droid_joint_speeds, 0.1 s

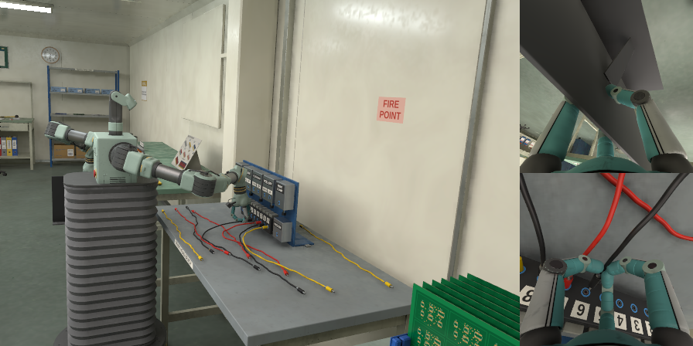R joints 74 41 -77 87 103 -103 -12, 583 -259 41, 16 -1 -99, 2 100 0, 3, tips 0 -13 133, 7 5 132, -5 5 131. L joints 78 147 -107 112 -122 68 -136, -64 678 51, -2 25 -97, 3 -97 -25, 0, tips 0 7 146, 5 -6 146, -4 -6 145. Torso joints 374. Base. Camera -179 -2113 650, 40 90 -18, 91 -40 6

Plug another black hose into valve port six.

[0.00, 0.00, 0.00, 0.00, 0.00, 0.00, 0.00, 1.00, 0.000, 0.000, 0.000, 0.000, 0.000, 0.000, 0.000, 0.000, 0.000, 0.00, 0.00, 0.00, 0.00, 0.00, 0.00, 0.00, 0.60, 0.000, 0.000, 0.000, 0.000, 0.000, 0.000, 0.000, 0.000, 0.000, 0.000, 0.000, 0.000, 0.00]
